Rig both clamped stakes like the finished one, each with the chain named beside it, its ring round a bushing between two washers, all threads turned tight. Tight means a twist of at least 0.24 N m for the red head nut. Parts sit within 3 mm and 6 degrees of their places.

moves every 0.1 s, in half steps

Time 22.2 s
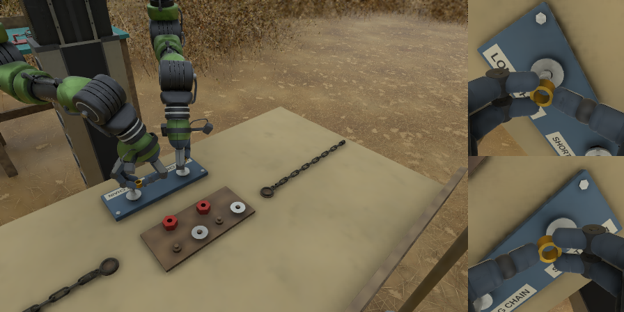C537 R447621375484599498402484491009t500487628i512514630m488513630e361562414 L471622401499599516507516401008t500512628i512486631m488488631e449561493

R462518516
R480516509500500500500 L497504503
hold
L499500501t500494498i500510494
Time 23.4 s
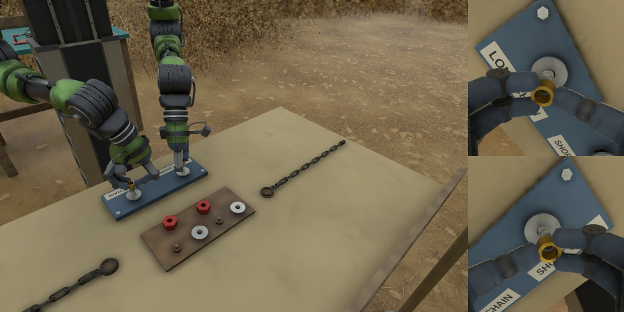C537 R442625377484599498402484491009t500487628i512514630m488513630e357561417 L470625401499599516507516402009t500513629i512486631m488488631e449561493

R499508501 L499508501
hold
hold
hold
R499510501 L499510501
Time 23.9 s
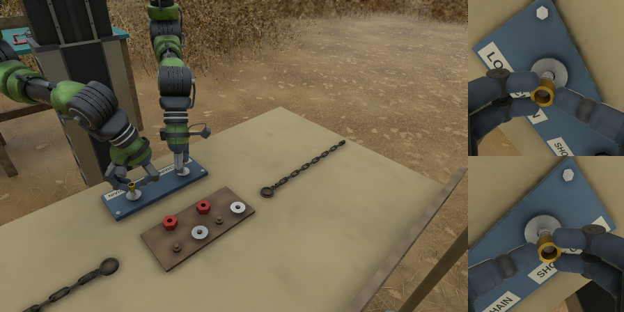C537 R442626377484599498402484491009t500487629i512513630m488513630e357561417 L470626401499599516507516402009t500513629i512487631m488488631e449561493

R499520501 L499520501
R499528501 L499528501
R499528501t500505498i500493495m500494496 L499528501t500495498i500508496m500506497
R499522501t500502500i500497499m500498499 L499522501t500498499i500503498m500502499
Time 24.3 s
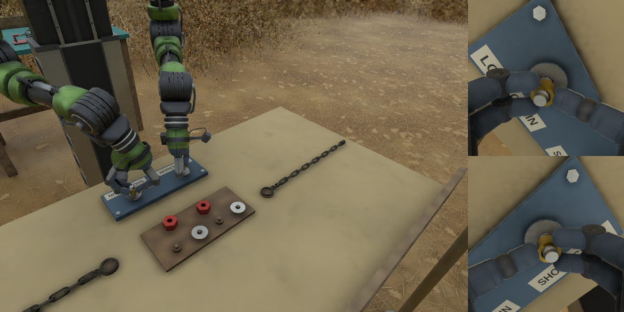C537 R442630377484599499402484491009t500487629i512513630m488513630e358561416 L470630401499599516507516402009t500513629i512487631m488488631e449561493

R499514501t500499500i500501500m500501500 L499514501t500501500i500499500m500499500
Rt500498500i500502500m500502500 L499506501t500502500i500498500m500498500
Rt500496500i500503500m500503500 Lt500503500i500497500m500497500
R499502501t500495500i500504499m500504499 L499502501t500505500i500496499m500496499
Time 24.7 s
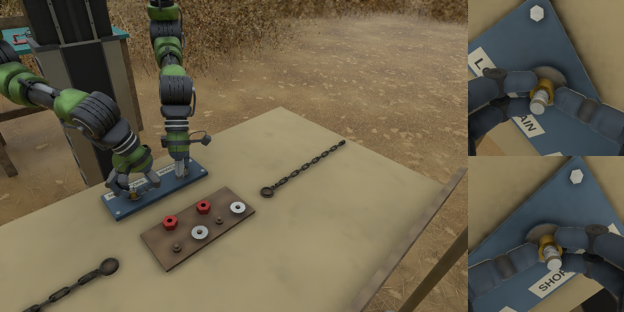C537 R442631377484599498402484491013t500486628i512516631m488515631e358561416 L470631401499599516507516401012t500514628i512484631m488486631e449561493

R499500501t500491501i500507500m500507500 L499500501t500509501i500493499m500492499
R499490501t500491501i500505500m500505500 L499490501t500510502i500495500
R499476501t500491501i500502500 L499474501t500509502i500497500m500496500
R500454500t500497501 L500452500t500505501
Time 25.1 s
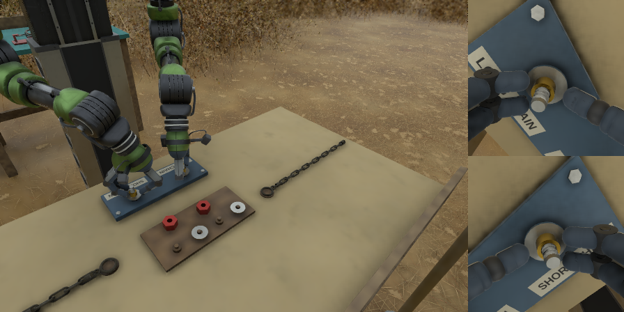C537 R442630377484599499402484491027t500477629i512521631m488521631e357561417 L470630401499599516507516401028t500524629i512479631m488479630e449561493

R499438496500502500500i500501500m500502500 L506438500t500501500i500499500m500498500
R497444475500512497500 L537446494497494500500t500499500
R497462449499524496500t500498500i500504500m500504500 L571464485496488499500t500501500i500497500m500497500
R496486424499534493500t500498500i500503500m500503500 L602486479493484499500t500501500
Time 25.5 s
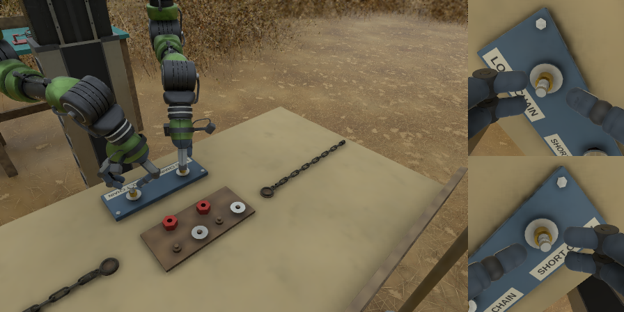C537 R442621374486599499401486496030t500476630i512522631m488523631e358561417 L474622400498599514510514402030t500525630i512477631m488477630e448561492

R496502407499540493500t500497500i500504500m500504500 L617500475491482497500t500503500i500496500m500496500
R496510398497544492500i500503500 L624510473491480497500
R496512395497546492500t500496500i500504500m500504500 L626512472491480497500t500504500i500496500m500496500
R493512395496546490500 L624512473493480496500
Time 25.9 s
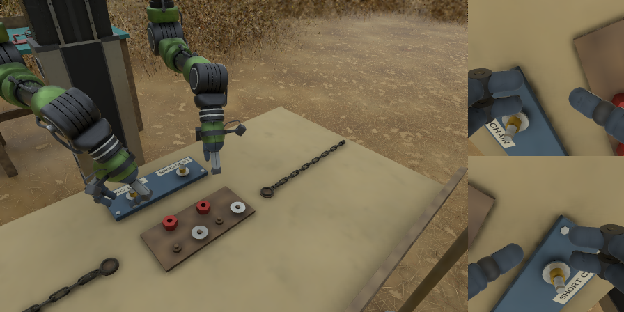C537 R442622358490600502403490520037t500472630i512527631m488527631e363562415 L495623395498600510521510403037t500528630i512474631m488473630e451562483

R493512398497544492500t500496500i500503500m500503500 L624512473493480496500t500504500i500496500m500496500
R495514411497544492500t500497500i500503500m500503500 L623512475490478496500
R495516422497542492500 L620516475490478496500
R496524429496532493500 L606524478491484497500
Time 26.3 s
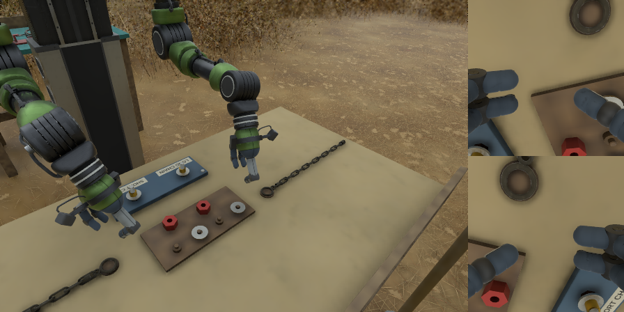C537 R441625342496600503411495545045t500468630i512530631m488530631e368562410 L515625390498600504533505406045t500532630i512470631m488470630e459561473

R498530434 L589532481i500499500
R498534445 L566534487
R498532459 L545530491
R497522477 L524520496
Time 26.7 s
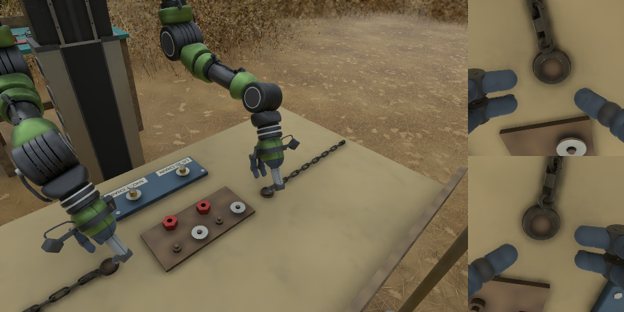C537 R441631332498600502414497552045t500468630i512531631m488531631e372562406 L528631387498600503536503407045t500532630i512469631m488469630e466559466

hold
hold
L499498501
hold
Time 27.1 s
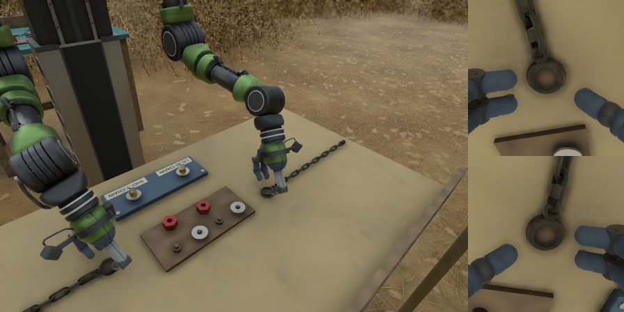C537 R441632330498600501414497552045t500468630i512531631m488531631e373561405 L530632387499600502536503407045t500532630i512469631m488469630e467559465

hold
hold
R500512500500504500500 L499510501501506499500
R499522501500506500500 L500522503501510499500
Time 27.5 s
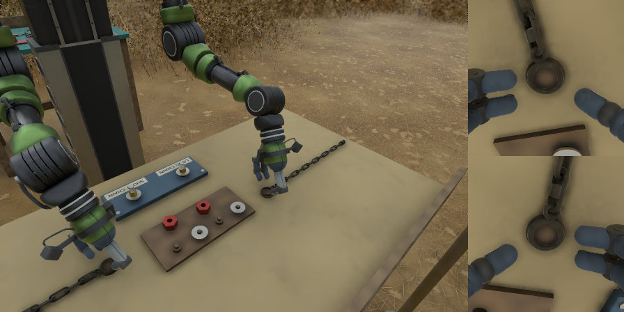C537 R441632330498600501415497552045t500468630i512531631m488531631e373561405 L530632387499600503535503407045t500532630i512469631m488469630e467559465

R499528501 L500528503
R499524501t500505500i500496500m500496500 L500526503t500496500i500504500m500504500
R499518501i500495500m500495500 L499518501t500495500i500505500m500505500
R499512501t500505500i500495500m500495500 L499510501t500495500i500505500m500505500
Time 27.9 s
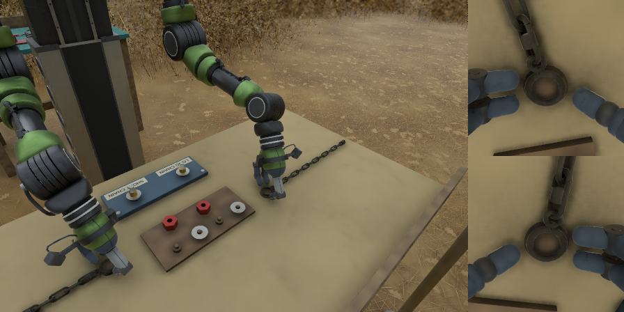C537 R441637330498600502416497554040t500471630i512528631m488528631e373561404 L530637387499600503532503405040t500529630i512472631m488472630e468558464

Rt500505500i500495500m500495500 L499504501t500495500i500505500m500505500
Rt500505500i500495500m500495500 Lt500495500i500505500m500505500
Rt500505500i500495500m500495500 Lt500495500i500505500m500505500
Rt500505500i500495500m500495500 Lt500495500i500505500m500505500
